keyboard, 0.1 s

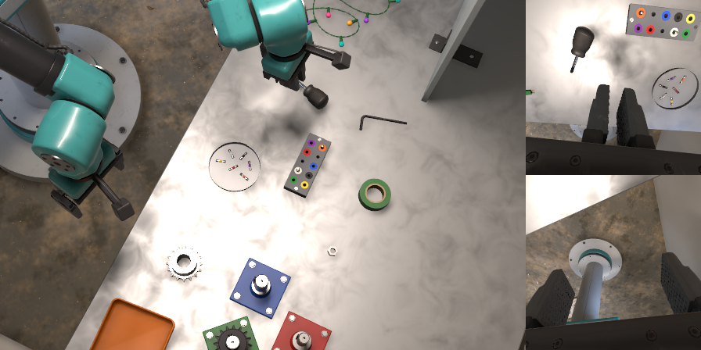R -230 1140 398, 0 100 0, -59 0 -81, 94. L 107 1207 635, 18 98 -9, -50 1 -87, 13. Camera 1371, 4 94 34, 100 -4 0

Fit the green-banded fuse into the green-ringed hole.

L> d3 f9 s22 q1 l1
